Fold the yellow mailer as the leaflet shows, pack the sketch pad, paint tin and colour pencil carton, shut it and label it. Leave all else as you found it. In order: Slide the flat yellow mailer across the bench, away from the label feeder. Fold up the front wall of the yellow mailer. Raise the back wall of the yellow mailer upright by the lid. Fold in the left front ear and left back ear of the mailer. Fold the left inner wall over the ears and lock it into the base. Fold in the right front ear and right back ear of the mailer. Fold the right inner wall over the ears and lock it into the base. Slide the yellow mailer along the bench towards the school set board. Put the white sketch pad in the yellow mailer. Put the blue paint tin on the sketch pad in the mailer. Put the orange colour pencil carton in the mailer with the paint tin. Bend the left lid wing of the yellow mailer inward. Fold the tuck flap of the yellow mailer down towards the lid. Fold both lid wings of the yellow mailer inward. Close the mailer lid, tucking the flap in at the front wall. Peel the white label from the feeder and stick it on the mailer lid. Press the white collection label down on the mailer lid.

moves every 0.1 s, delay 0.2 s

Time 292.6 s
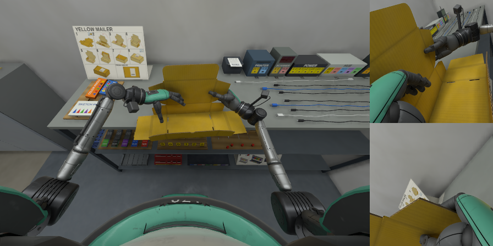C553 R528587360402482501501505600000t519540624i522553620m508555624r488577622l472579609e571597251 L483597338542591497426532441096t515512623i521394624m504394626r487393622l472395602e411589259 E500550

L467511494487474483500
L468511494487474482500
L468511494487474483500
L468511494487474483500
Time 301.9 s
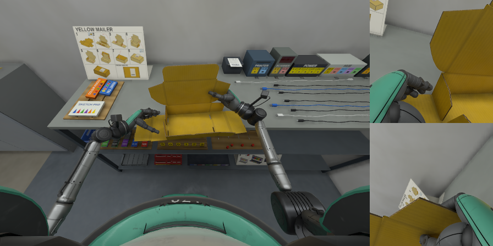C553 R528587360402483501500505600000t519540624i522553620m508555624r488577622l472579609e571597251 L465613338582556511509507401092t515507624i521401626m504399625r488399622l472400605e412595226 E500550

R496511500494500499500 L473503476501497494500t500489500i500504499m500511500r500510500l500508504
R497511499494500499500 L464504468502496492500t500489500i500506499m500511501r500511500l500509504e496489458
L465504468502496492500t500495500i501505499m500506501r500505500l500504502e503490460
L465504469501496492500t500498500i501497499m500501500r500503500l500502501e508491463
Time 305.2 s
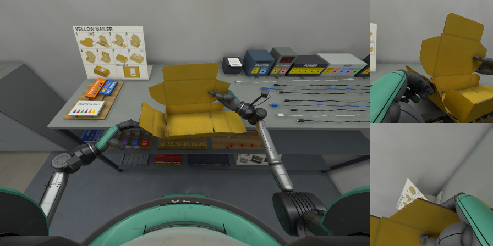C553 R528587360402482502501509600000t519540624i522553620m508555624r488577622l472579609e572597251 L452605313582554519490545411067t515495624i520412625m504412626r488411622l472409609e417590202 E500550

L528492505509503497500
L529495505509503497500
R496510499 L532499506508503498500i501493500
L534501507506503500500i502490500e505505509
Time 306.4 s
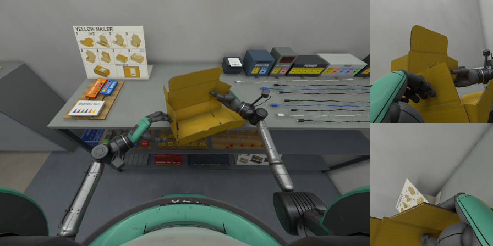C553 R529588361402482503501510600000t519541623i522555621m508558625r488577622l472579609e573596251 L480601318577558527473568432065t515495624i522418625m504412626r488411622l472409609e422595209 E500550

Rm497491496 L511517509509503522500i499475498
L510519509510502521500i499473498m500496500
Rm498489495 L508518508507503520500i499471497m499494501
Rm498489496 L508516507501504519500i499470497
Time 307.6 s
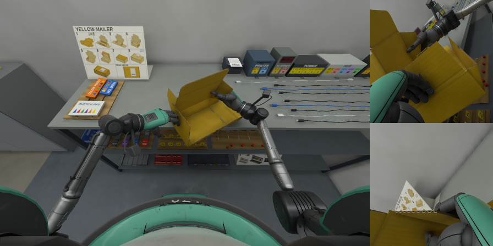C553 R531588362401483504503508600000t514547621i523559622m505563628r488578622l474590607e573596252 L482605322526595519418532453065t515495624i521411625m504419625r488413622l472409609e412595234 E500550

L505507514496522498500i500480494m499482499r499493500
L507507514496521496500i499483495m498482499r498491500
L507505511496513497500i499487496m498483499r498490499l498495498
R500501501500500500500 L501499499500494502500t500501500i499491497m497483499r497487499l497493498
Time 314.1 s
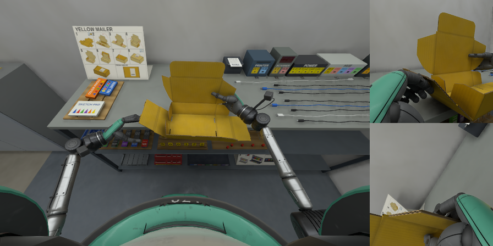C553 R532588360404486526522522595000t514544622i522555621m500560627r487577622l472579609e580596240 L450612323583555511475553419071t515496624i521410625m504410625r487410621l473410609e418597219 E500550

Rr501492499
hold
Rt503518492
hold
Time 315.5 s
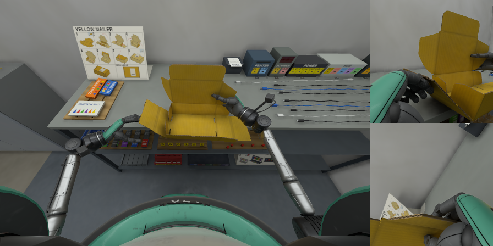C553 R532588357404486526522521595000t513543623i522554621m500560627r487567622l473574609e580596237 L450612323583555511475553419071t515496624i521410625m504410625r487410621l473410609e418597220 E500550

Rr502489496
hold
hold
Rr499498500l500498500
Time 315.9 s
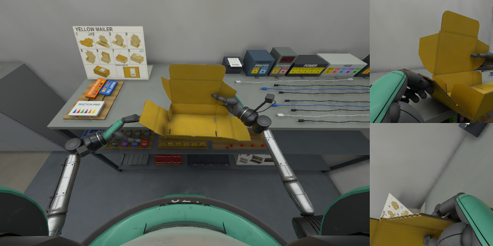C553 R532588357404486526522521595000t514542623i522553621m501559627r488565622l473573609e580596237 L450612323583555511475553419071t515496624i521410625m504410625r487410621l473410609e418597219 E500550

Rr499492500l499490500
hold
Rr500492499
Rm501493497
Rl499496500
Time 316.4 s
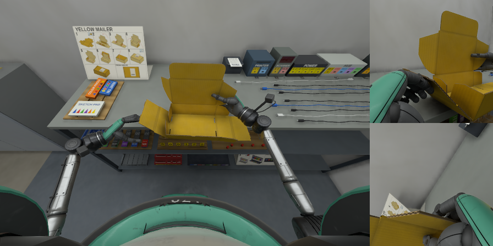C553 R532588357404486526522521595000t515542623i522553621m500558627r486563623l472569610e580596237 L450612323583555511475553419071t515496624i521410625m504410625r487410621l473410609e418597219 E500550

Rm502493497
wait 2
R497510498495500500500 L504489495497500499500
R497511498494500500500 L508479489494501498500
R497511498494499500500 L514476488496502498500
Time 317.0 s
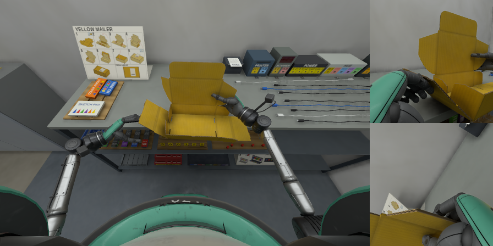C553 R532588357404486525522521595000t515542623i522553621m501558627r486562623l472567610e580596237 L450612323583555511475553419071t515496624i521410625m504410625r487410621l473410609e418597219 E500550

L518480492500502497500
L523485497504503496500
L526488500506503496500
L528492502508503496500
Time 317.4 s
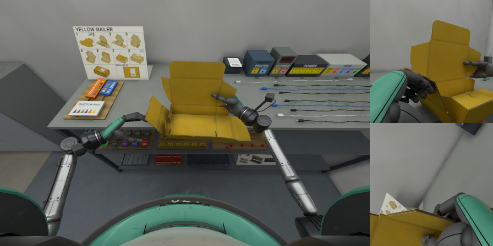C553 R532589357404487526522524594000t516541624i522553621m501557627r486562623l473567610e581596238 L456603319585553507475551417070t515496624i521410625m504410625r487410621l473410609e418595216 E500550

L530496502509503495500
L530499501508503497500e511504502
L530501501506503499500e501501501
L530502500505502501500e500501501
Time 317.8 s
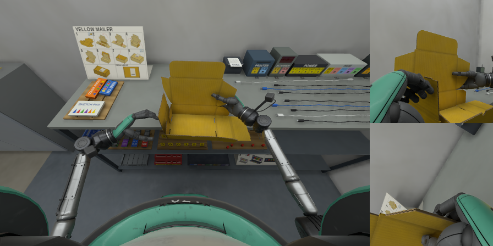C553 R532589357404487526522525594000t516541624i522553621m501557627r486562623l473567610e581596237 L468599319588547509475561425070t515496624i521411625m504410625r487410621l473410609e424598216 E500550

L528503500504502501500i499500500e505502502
L519502500503501501500
hold
Li501500500
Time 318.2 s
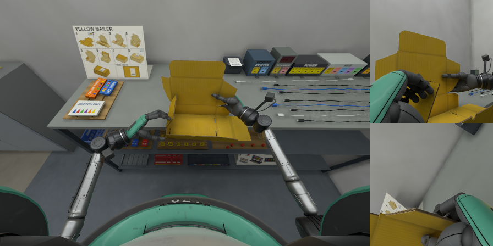C553 R532588357404487526522525594000t516541624i522553621m501557627r486562623l473567610e582596237 L479600319588547509472566430070t515496624i520411625m504410625r487410621l473410609e425598217 E500550

hold
Lm501500501
L502502502502501504500
L506503502506501511500
L510505503510500518500
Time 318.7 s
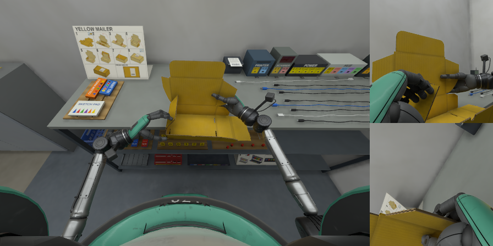C553 R532588357404487526522525594000t516541624i522553621m501557627r486562623l473567610e582596237 L480600319588547510473567431070t515496624i521411625m504411625r487410621l473410609e426598217 E500550

L511505503511500520500
L510507503511501520500
L509509504511503520500m500499501
L508512505512503519500
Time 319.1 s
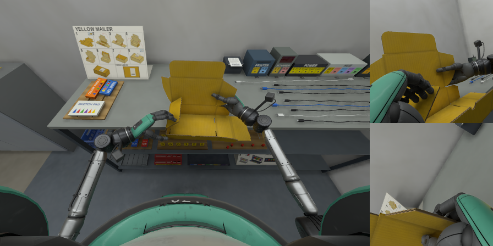C553 R532588357404487526522525594000t516541624i522553621m501557627r486562623l473567610e582596237 L483602320577562516459567439070t515496624i521411625m504412625r487410621l473410609e423598218 E500550

L507514505514503517500m499499500
L505514505512503516500
L503511504508503516500
L501505504501504517500
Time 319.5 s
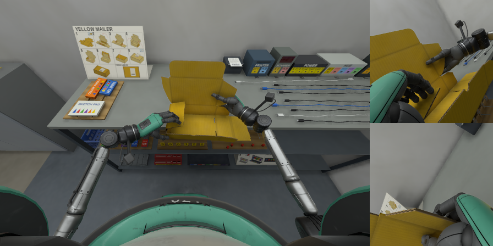C553 R532588357404487526522525594000t516541624i522553621m501557627r486562623l473567610e582596237 L485606321560576526440564452070t515496624i521411625m504410626r487410621l473410609e420597220 E500550

L500500503495506519500
L499496504490507520500
L500495505489507519500m501502501e493497544
L499496506490510517500e496496545
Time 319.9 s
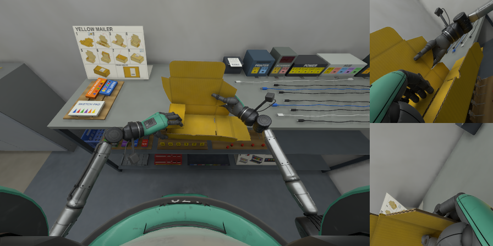C553 R532588357404487526522524594000t516541624i522553621m501557627r486562624l473567610e582596238 L485608322543586528424551460072t516497624i521410625m503409625r487410621l473410609e416597227 E500550

L498498508493516512500i500501501m501503501
L498501509494520507500
L498503510495522501500
L498505510496522497500
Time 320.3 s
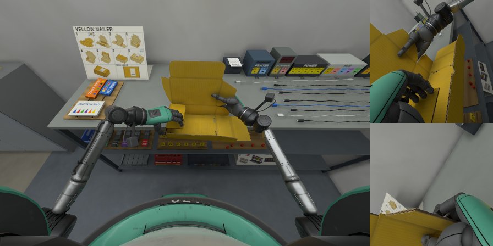C553 R532588357404487526522524594000t516541624i522553621m501557627r486562624l473567610e581596238 L484606324526596513410529468071t515496624i521410625m504410625r487410621l473410609e413595244 E500550

L499507510496522495500i500500499
L500506508497518496500
L501505504498510498500
hold
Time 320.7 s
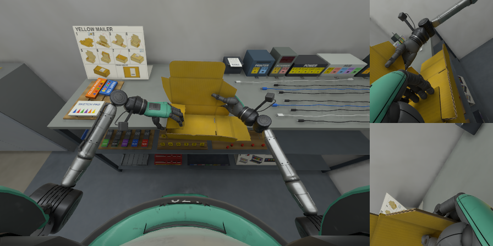C553 R532588357404487526522525594000t516541624i522553621m501557627r486562624l473567610e582596238 L484606327531595501405531495070t515496624i521411626m504412625r487410621l473410609e414592257 E500550

Lm500499501
hold
L500504499498498501500t500502500i500498500m500496501r500498500l499497499
L499504495499487502500t500503500i500497500m500495501r500497500l499496499
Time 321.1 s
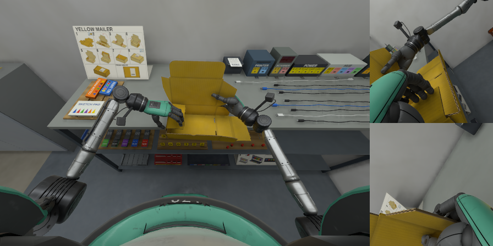C553 R532588357404487526522525594000t516541624i522553621m501557627r486562623l473567610e582596237 L484606328533594498406533503069t515496624i521411625m504412625r487410621l473410609e415591260 E500550

L497504490501475503500m500494501
L498503487502470503500e494511452
L501502488502471502500e500510454
L503502490502473501500m500503501e506508458
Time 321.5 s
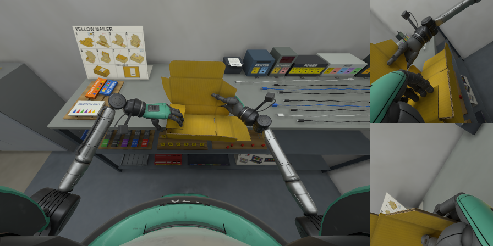C553 R532588357404487526522525594000t516541624i522553621m501557627r486561623l473567610e581596237 L483607326530595506407531482077t515498624i521408625m504404625r487408621l472407608e412592253 E500550

L503502491502476500500m500504501e509507461
L503502493502479500500i500500501m500506501
L502502494502483500500m499507500
L502501496501486500500m499507499
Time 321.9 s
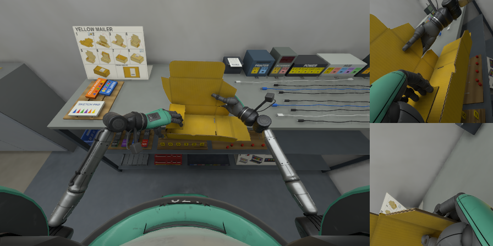C553 R532589357404487526522525594000t516541624i522553621m501557627r486561623l473567610e581596237 L484607322525595520418532452079t515499624i521407625m504403626r487407621l472407608e414596235 E500550

L502502497501488499500m499507499
L501502498500492499500m500506499
Li500501500
hold
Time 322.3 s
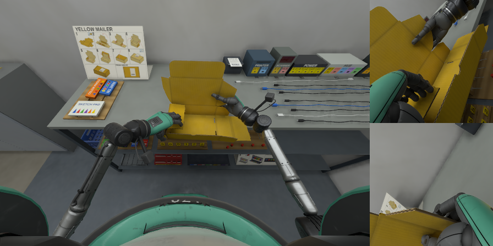C553 R532588357404487526522525594000t516541624i522553621m501557627r486561623l473567610e581596237 L485607320521594527428534439077t515499624i521408626m503407625r487407621l472407608e419598226 E500550

Li500501499
hold
L500502502t500495500i500503500m500507500r500506500l500506501
L502502503500500500500t500489500i500508500m500512500r500511500l500512501
L503503504501501500500t500488500i500513500m500512500r500512500l500506501
L502503504501502501500t500498500i500502500m501501500r500504500
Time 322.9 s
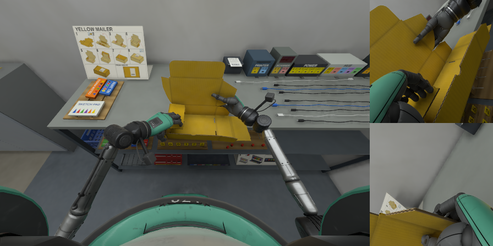C553 R532588357404487526522525594000t516541624i522553621m501557627r486561623l473567610e581596237 L485607320521594527429534438074t515498624i521409625m504409625r487409621l473409609e420598224 E500550

L501504504501503501500t501489499i500506500m501505500r500503500l500501499
L500504505500504500500t501478497i499512499m501508499r500502500
L501503505500505499500t502469493i499518498m500511499
L501503506500506499500t501474494r500503500l500502500
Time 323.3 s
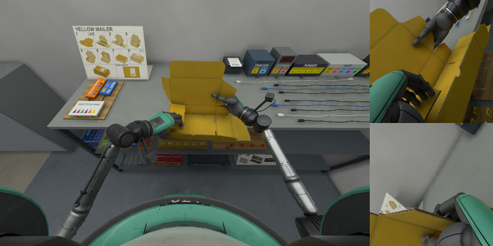C553 R532588357404487526522525594000t516541624i522553621m501557627r486561623l473567610e581596237 L486607321521593529427535441057t515488624i521416625m504414625r487419622l473417610e419598226 E500550

L501503506500508500500t500485496i500512498m500510499r500506500l500506500
L499502505500509500500t499501501i500504500m500506500r500510500l500510500
L499502505499507500500t497508503i500499501m500502501
L499503504499504500500t497510503i501497501m500498501
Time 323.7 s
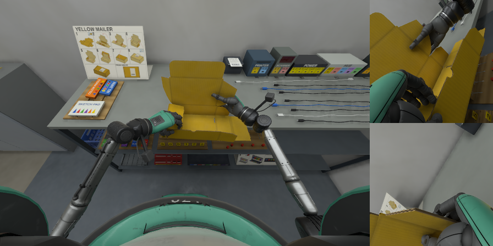C553 R532588357404487526522525594000t516541624i522553621m501557627r486561623l473567610e581596238 L487607323524593528423536447020t519464620i520432624m504426624r487423622l473421609e417597229 E500550

hold
Lt497506501i500497500
L499501502t498505501
Lt498505500i500498500m500499500
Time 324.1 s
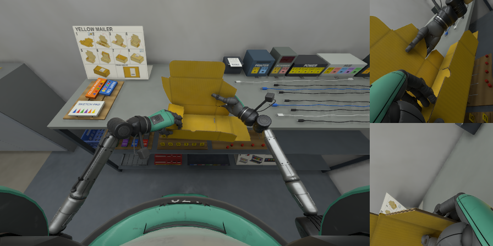C553 R532588357404487526522525594000t516541624i522553621m501557627r486561623l473567610e581596237 L486608323526593526419536453028t517472623i521430625m504427624r487431622l473429609e414596232 E500550

Lt499504500i500498500
hold
hold
L498501502498504503500t499502501i500499501m500499501
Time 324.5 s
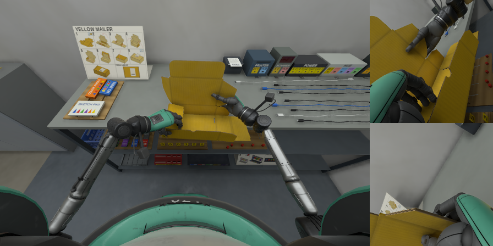C553 R532588357404487526522525594000t516541624i522553621m501557627r486561623l473567610e581596237 L486608323526593526420536453035t516478624i521428625m504426625r487431621l473429609e414596232 E500550

L497501503496508507500t499505501i500496501m500496501r500495501l499495501
L496501504496509507500t499511501i500490501m500490501r500489501l499487501
L495501503496507505500t500514500i500487500m500490500r500483500l500482500
L496501503497507504500t500512500i500490500m500489500r500485499
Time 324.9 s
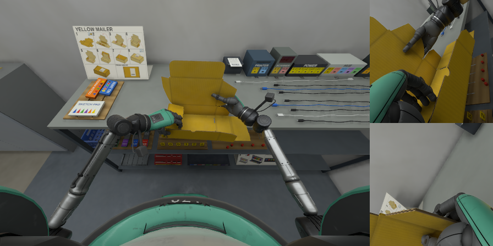C553 R532588357404487526522525594000t516541624i522553621m501557627r486561623l473567610e581596238 L486608323524594523416532456040t515481625i521425626m504425625r487430622l473428609e413596236 E500550

L496501503497507504500t500507499m500492499
L497501505497511502500t500502500m500494500r500497500
L498502507496516501500
L498502509495519499500
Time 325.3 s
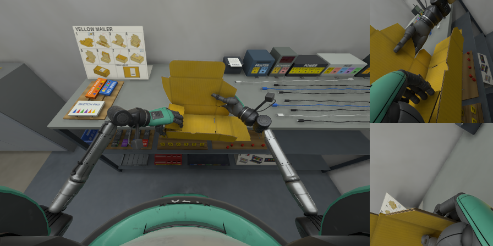C553 R532588357404487526522525594000t517541624i522553621m501557627r486561623l473567610e582596237 L484608324519597517410524464068t515495625i521413626m504411625r487412622l473410609e411594243 E500550

L498503510495519497500m500501500
L499503510495518495500i500500499m500502500
L499503509495517495500
L499502506497512497500m499502500
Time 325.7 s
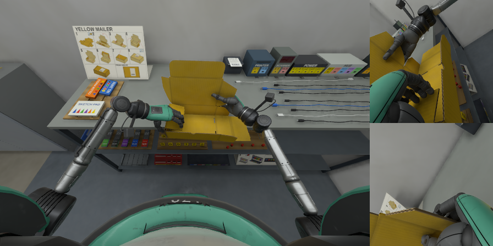C553 R532588357404487526522525594000t517541624i522553621m501557627r486561623l473567610e582596237 L484608326523597506404524485070t515495625i521411626m504409625r487411622l473410609e411591253 E500550

hold
Lm500502500
Lm500503500
hold
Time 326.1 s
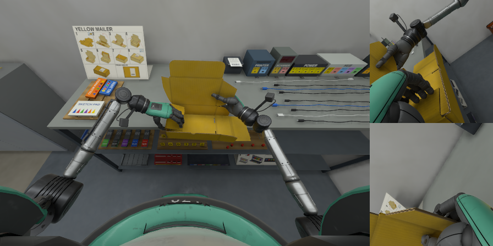C553 R532588357404487526522525594000t517541624i522553621m501557627r486561623l473567610e581596237 L484609328528596498404528501069t515495625i521411625m504410625r487411622l473410609e413590260 E500550

L500501501499500500500
Lm500503500
L500502502t500498500i500505501m500501500r500503500l500504500
L501507504502503503500t500497499i500507500m501500500r500505500l500506500
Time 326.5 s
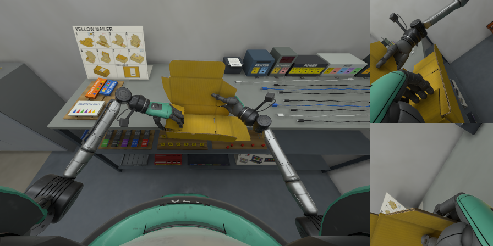C553 R532589357404487526522525594000t517541624i522553621m501557627r486561623l473567610e581596237 L484609328528596497404528501069t515495625i521411625m504411625r487411622l473410609e413590260 E500550

L502512506503505505500i500506500l500506500
L501514505502504506500t500496500i500499500r500505500l500506500
L498514503501501507500t500494500r500505500l500506500
L496513501499500507500r500505500l500506500
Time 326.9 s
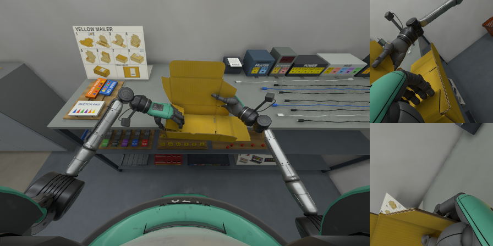C553 R532589357404487526522525594000t517541624i522553621m501557627r486561623l473567610e582596237 L484611329525597498403525505063t515492624i521416625m504411625r487416622l473416609e414589262 E500550

L495510502499500506500t500495500r500499500l499506500
L496508502498500504500t500496500r500498500l499506500
L496506502498500504500t500496500l500506500
L497505502498500504500t500496500l500501500
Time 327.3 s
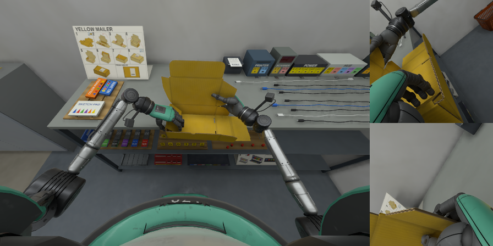C553 R532589357404487526522525594000t517541624i522553621m501557627r486561623l473567610e581596237 L483616329517599498402517506059t515486624i521414625m504411625r487419622l473424609e414588264 E500550

L497504502498500504500t500497500
L496504501497499503500t500497500
L496504501497499503500t499497500
L496504502498500503500
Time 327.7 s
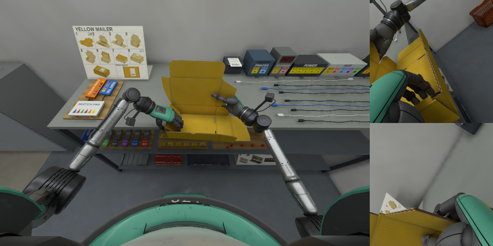C553 R532589357404487526522525594000t517541624i522553621m501557627r486561623l473567610e581596237 L481618330512599496401512506054t516482624i521414625m504411625r487417622l473426609e414588265 E500550

L496505502498500503500t500497500
L496505502497500503500
L495504502497500504500t500498500l500502500
L495504502497500504500t500498500l500502501
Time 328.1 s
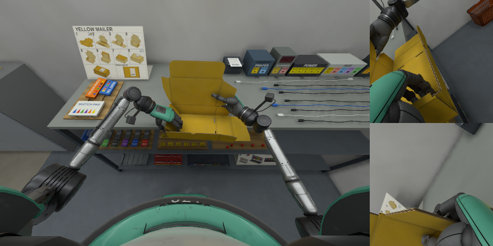C553 R532589357404487526522525594000t517541624i522553621m501557627r486561623l473567610e581596237 L480618330508599494401509506051t515479624i521414625m504411625r487417622l473424609e414587267 E500550

L495505502497499504500t500498500r500501500
Lt500498500r500501500l499502500
L496505501497499501500t500498500r500501500l499501500
L496505501496499497500t500498500r500501500l499501500
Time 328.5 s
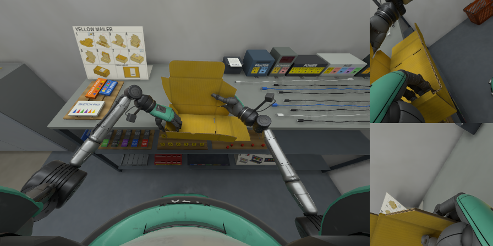C553 R532589357404487526522525594000t517541624i522553621m501557627r486561623l473567610e581596238 L479618330504600492400505506049t515476624i521413625m504411625r487415622l473422609e414586268 E500550

L496504501494498493500r500501500
L496504501493498490500t500498500r500501500
L496503501493498491500r500501500
L496503501495498494500r500501500l499503501
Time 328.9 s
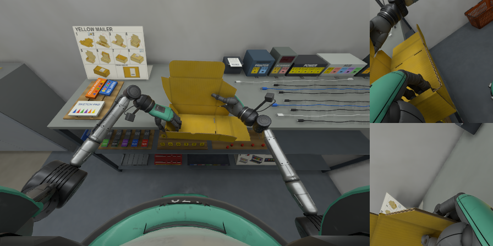C553 R532589357404487526522525594000t517541624i522553621m501557627r486561623l473567610e581596237 L479619330509599488401510505047t515474624i521413625m504411625r487413621l473419609e414586268 E500550

L497502501t500499500
L498502501499499500500t499499500r500501500l500503501
Lr500501500l500502500
Lt500499500
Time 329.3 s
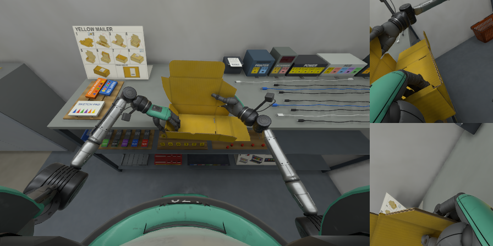C553 R532589357404487526522525594000t517541624i522553621m501557627r486561623l473566610e581596237 L479619330518597482402519503045t516472624i521413625m504411625r487413621l473417609e415587267 E500550

Lt500499500r500501500l499502500
Lt500502500r500501500
Lt500499499i500503500m500501500l499499501
Lt501490497i500507500m500504500r500502500
Lt502480494i500513500m500507500r500503500
Lt503476491i500517499m500509499r501505500l500502500
Lr501505500
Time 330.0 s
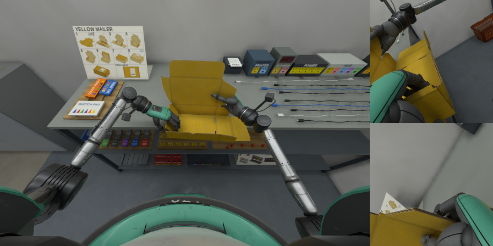C553 R532589357404487526522525594000t517541624i522553621m501557627r486561623l473566610e581596237 L479619330518597483402519503041t515469623i521414625m504412625r487412621l473415609e415587267 E500550

Rm501493497r500494499 Lt502480492i499516498m500508499r500505500
R498506499m501492497 L500499501t502480492r500505500l500502500
R499504499 Li499516498m500508499
R499504499r500494499 Lt502479491l500502500
